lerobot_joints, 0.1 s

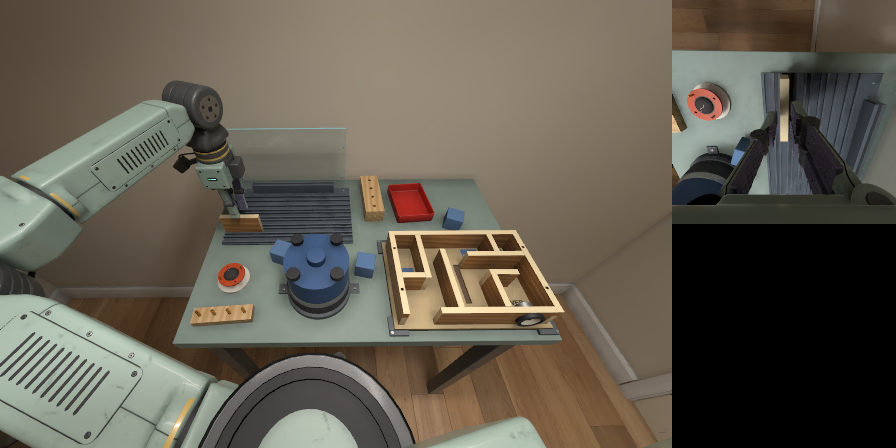R joints -63 103 85 100 77 93 -114, 722 109 95, 0 0 -100, 98 -22 0, 17. Torso joints 616. Base. Head -14 49. Camera 232 -19 543, 64 -16 -75, -24 -97 0
{"j1.pos": -63.4, "j2.pos": 102.5, "j3.pos": 85.0, "j4.pos": 99.6, "j5.pos": 76.7, "j6.pos": 92.7, "j7.pos": -114.2, "grip.pos": 14, "t1.pos": 616.1, "forward.pos": 0.0, "left.pos": 0.0, "turn_left.pos": 0.0, "pan.pos": -13.7, "tilt.pos": 48.7}

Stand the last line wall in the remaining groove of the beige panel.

{"j1.pos": -63.5, "j2.pos": 101.8, "j3.pos": 85.9, "j4.pos": 100.1, "j5.pos": 77.6, "j6.pos": 91.8, "j7.pos": -114.4, "grip.pos": 14, "t1.pos": 616.1, "forward.pos": -0.2, "left.pos": 0.0, "turn_left.pos": 0.0, "pan.pos": -13.7, "tilt.pos": 48.7}
